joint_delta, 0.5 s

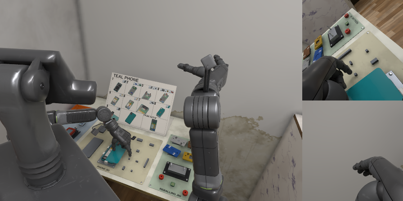R joints 61 -6 -19 124 15 -86 100, 458 32 591, 38 92 0, 92 -38 10, 96, tips 15 -12 123, 21 106 124, 4 106 125, -13 107 122, -28 104 102. L joints 5 64 -19 105 87 -60 -49, 361 327 35, -1 3 -100, -46 89 3, 50, tips 15 -4 125, 15 -94 126, 6 -43 74, -10 -40 66, -22 -39 59. Torso joints 359. Base. Camera -33 -291 814, 58 61 -54, 75 -66 5

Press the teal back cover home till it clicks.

R499501501501501500500500t500500500i500500500r500500500 L493502510503515506492503t500504499i500500500m500500500r501500500l501500500
